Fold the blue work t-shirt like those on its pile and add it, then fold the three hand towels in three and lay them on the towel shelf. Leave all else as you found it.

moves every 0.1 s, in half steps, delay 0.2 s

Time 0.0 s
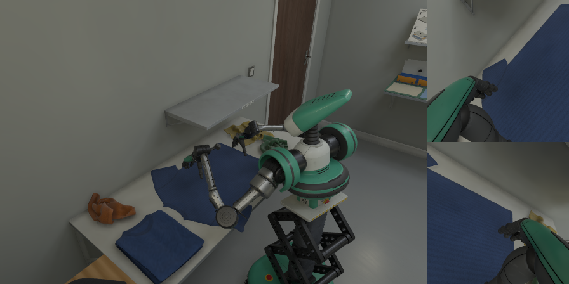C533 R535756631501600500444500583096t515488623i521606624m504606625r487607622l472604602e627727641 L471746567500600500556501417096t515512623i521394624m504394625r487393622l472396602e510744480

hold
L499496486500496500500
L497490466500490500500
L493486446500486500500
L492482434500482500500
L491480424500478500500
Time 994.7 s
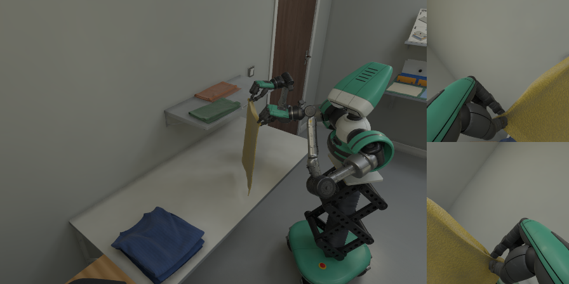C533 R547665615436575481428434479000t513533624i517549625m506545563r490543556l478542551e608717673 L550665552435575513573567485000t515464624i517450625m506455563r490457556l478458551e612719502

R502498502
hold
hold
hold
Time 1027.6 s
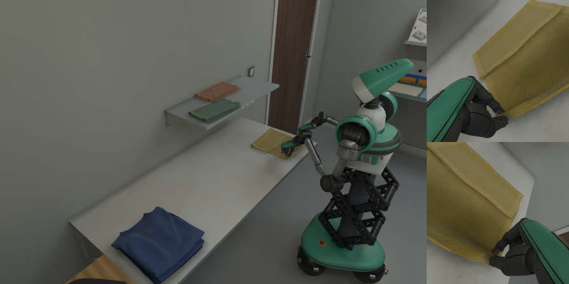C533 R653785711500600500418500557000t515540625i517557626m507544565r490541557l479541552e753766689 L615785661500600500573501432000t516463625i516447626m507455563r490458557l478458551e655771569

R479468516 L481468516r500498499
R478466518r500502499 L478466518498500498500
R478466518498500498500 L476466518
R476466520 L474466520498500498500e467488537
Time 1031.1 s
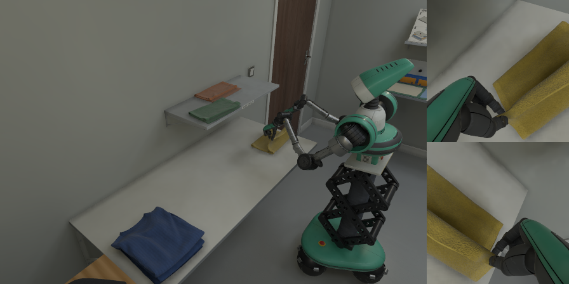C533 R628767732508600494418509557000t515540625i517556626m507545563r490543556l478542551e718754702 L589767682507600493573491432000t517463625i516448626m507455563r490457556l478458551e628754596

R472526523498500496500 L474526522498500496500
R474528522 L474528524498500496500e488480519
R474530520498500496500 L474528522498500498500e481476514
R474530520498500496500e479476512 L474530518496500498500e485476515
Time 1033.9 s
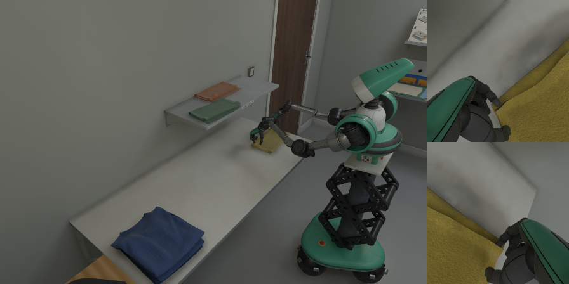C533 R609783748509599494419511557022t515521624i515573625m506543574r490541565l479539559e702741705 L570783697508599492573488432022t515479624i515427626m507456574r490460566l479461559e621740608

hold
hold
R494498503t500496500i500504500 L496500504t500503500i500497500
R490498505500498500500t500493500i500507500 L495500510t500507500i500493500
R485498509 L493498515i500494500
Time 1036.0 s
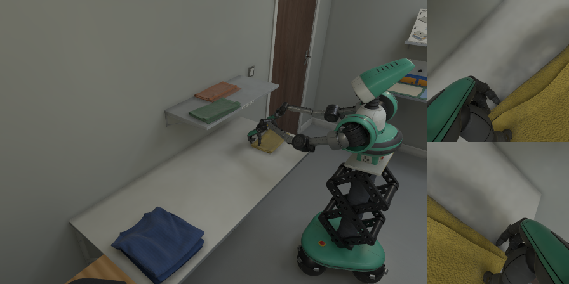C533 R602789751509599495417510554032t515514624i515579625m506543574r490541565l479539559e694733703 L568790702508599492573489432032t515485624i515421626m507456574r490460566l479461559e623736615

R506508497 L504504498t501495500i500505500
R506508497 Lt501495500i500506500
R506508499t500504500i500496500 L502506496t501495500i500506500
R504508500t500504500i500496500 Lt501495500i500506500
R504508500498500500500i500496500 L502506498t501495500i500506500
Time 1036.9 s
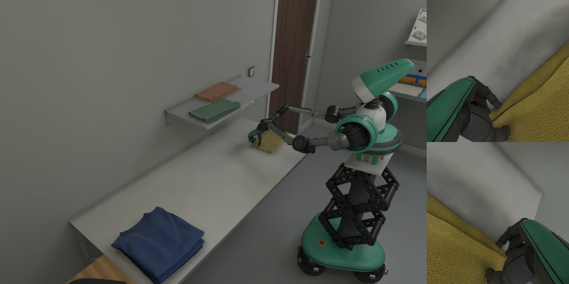C533 R604789750509599494417510554022t515520624i515571625m506543574r490541565l479539559e696735703 L569790701508599492573489432019t514479625i515434626m507456574r490460566l479461559e623737614

R504510498t500504500i500496500 L502508498t501493500i501507500
R506510497i500495500 L502508496t501492499i501507499
Rt500503500i500495500 Lt501497499i501507499
R504510500t500503501i500495500 L500510498i501507499
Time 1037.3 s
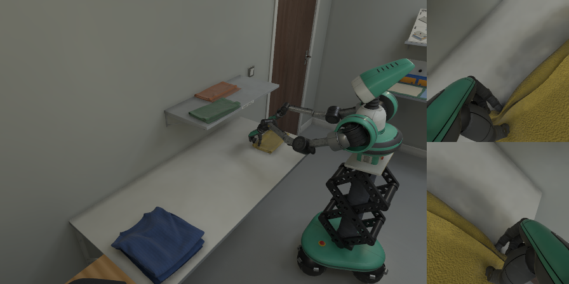C533 R604789749509599494417510554017t515523624i515567625m507543574r490541565l479539559e697736703 L570789701508599493573489432012t514475625i516440626m507456574r490460566l479461559e623738613

R504510500i501494500 L500510498
R506512499t501504501i501494500 L502508496i500506499
Rt501506500i501493500 L504508496
R506512499t501506500i501492500 L504510496i501506498
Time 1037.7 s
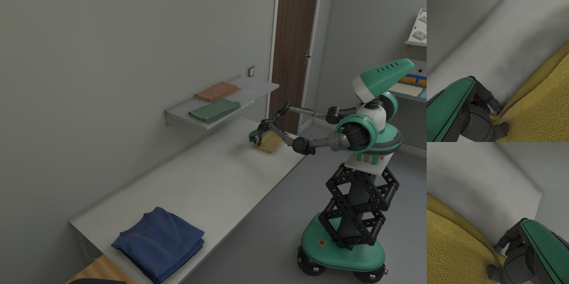C533 R605789749509599494416510554012t514526625i515563626m507543574r490541565l479539559e698737703 L570790700508599493573489432008t514474624i516446626m507456574r490460566l479461559e623739612

R508514499t501502499i501491499 L502510496t501494499i501506498
Ri501489498 L500510496500498500500t502483496i503516494m500500498r500499498l500499498
Rt500502500 Lt503474492i505526488m500500497r500500497l501500497
Rt501513498i502484495m500500499r500500499l500500499 Lt504471490i505529485m500500497r500500497l501500497
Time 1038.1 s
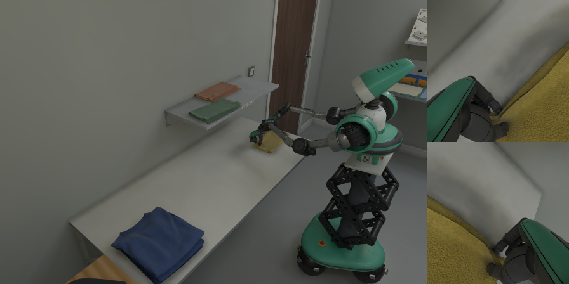C533 R606789748508599494416510554007t515529624i516557627m506543574r490541565l479539559e699739703 L571790700508599493573490432006t514473624i517448626m507456574r490460566l479461559e623740611

Rt502523493i504477490m500500497r500500497l500500497 Lt504471489m500500497r500500497l501499497
Rt503531488i506470484 Li505528485m500500497r500500497l501500498
Ri506471485m500500497r500500497 Lt504471489m500500497r500500497l500500498
Rm500500497r499500497l501501498 Li506529484m500500497r500500497l500500498
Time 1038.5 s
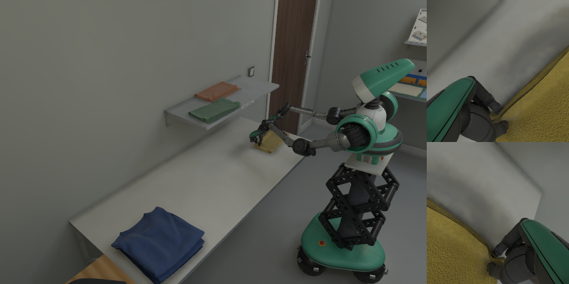C533 R606789748509599494417510554003t515529625i517551626m507544573r491541564l479539558e699739703 L571790700508599493573490433002t514470624i517450625m507456570r490460563l479461556e623740611

Rt503529489m500500497l501501498 Lt504471489m500500497l500500498
R500512502t503530489m500500497r500500497l501501498 L498508500m500500497r500499497l500499498
R502508502502500500500i506471484m500500497l500500498 L498502500m500500497
R502500500502500502500t503530488m500500497r500501497l500500498 L500496498502500502500l500499499
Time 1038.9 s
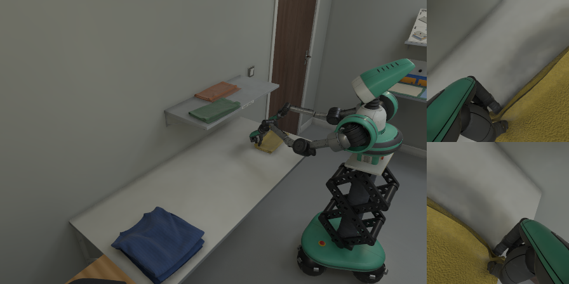C533 R606789748509599494417510554002t515531624i517551625m507544568r490541560l479540555e699739703 L571790700508599493573490433002t514470624i517450625m507456566r490460559l479460553e623740611

R504492500502500504500m500500497l500500498 L502488498m500499498r499499499l500499499
R506484497502500504500l500501498 L502482496502500504500t504471489
R508476497502500504500m500501498r500501498 L504474496502500504500r500499499l500499499
R508472495503500506500 L506472495504500504500r500499499
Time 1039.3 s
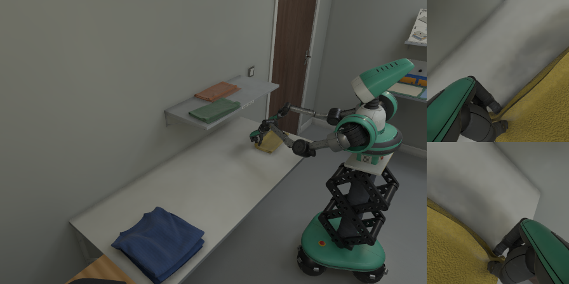C533 R606788748508600495416509554001t515531624i517551625m507544565r490541558l479540553e701740704 L571788700507600494573491432002t514470624i517450625m507456564r490459557l479459552e623741609

R509470493505500506500r500501499l500501499 L507470493507502505500
R511470493505500508500 L507470493507502507500r500499499
R511470491505500508500r499501500 L507470493507502507500t504471489
R513470491507500509500 L509470491507502507500
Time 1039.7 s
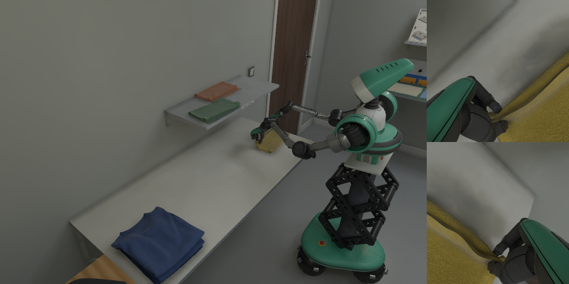C533 R608783747504600498416505554002t515531624i517551626m507545563r490542556l478541551e704743704 L572783699504600497573495432002t514470624i517450625m507455563r490458556l478458551e622743606

R513472491507500509500 L511472491507502507500
R515474491505500510500 L511474489507502507500
R513476491505500508500i506470484 L511478489507502505500e494506474
R513480491505500506500 L509480489507502505500
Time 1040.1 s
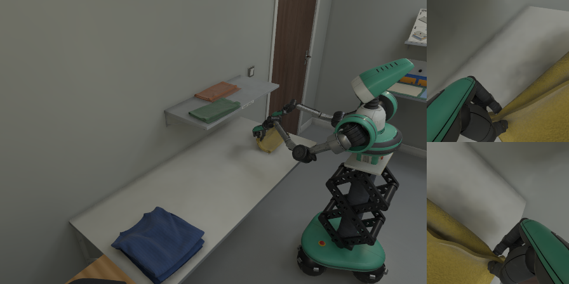C533 R610777745498600502416497555001t515532624i517551626m507545563r490543556l478542551e710748705 L574777697498600502572503431002t514469624i517450625m507455563r490457556l478458551e622746601

R511484491505498506500 L507484491505502506500
R509488493 L505486493502502504500
R506492497500500502500 L504492498502502502500
hold
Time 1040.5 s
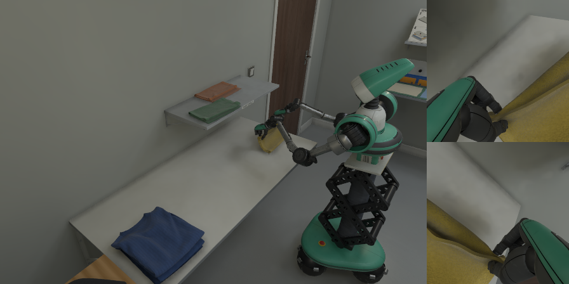C533 R612772743492600505416491554001t515532624i517552626m507545563r489543556l478542551e715750705 L575772696493600507571509430002t514469624i517450625m507455563r490457556l478458551e621747596

L500500498500500500500
hold
hold
R508490495502500504500 L506490495502500504500
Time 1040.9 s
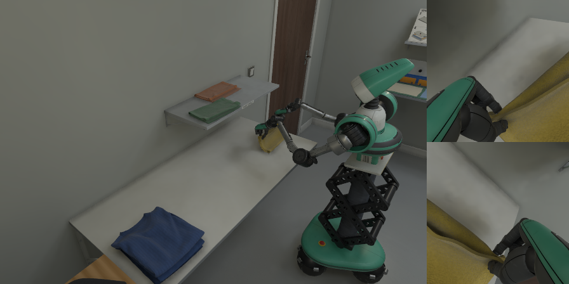C533 R613771743491599505416490554001t515532624i517552626m507545563r489543556l478542551e716751705 L576771695493599507571510430002t514469624i517450625m507455563r490457556l478458551e621748595

R513482491505500506500 L509482491505502506500
R519474486507500507500 L513474489507502507500
R521470484507500509500 L515470487509502507500
R521466484507500511500e533510505 L517466486511502507500
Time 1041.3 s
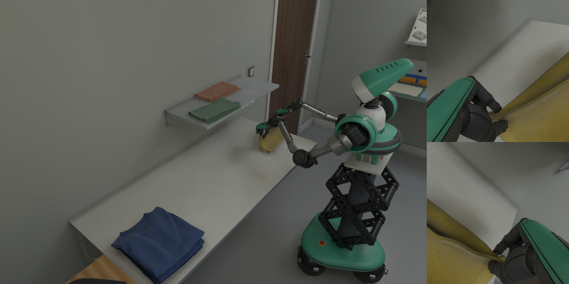C533 R614769742489599507417487554001t515532624i517552626m507545563r489543556l478542551e718752704 L577769694490599509570514430002t514469624i517450625m507455563r490457556l478458551e621748594

R521462484507500511500 L517462484511502509500
R521458484509500513500 L517458486511502511500
R521456484509500513500 L517456484511502511500
R521452486509498513500 L517452484511504511500
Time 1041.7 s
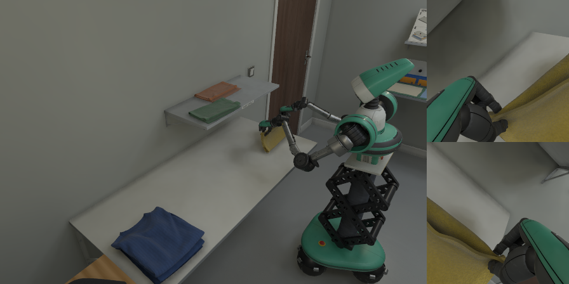C533 R618762739481597513418477553001t515533624i517552626m507545563r489543556l478542551e724754705 L580762692484597517568523430001t514469624i517449625m507455563r490457556l478458551e621750589

R519448486509498515500 L517450484511502511500
R519444486509500515500 L517444484513502513500
R519442486509500515500 L517442484515502513500
R517438486509498515500 L517438484515502513500
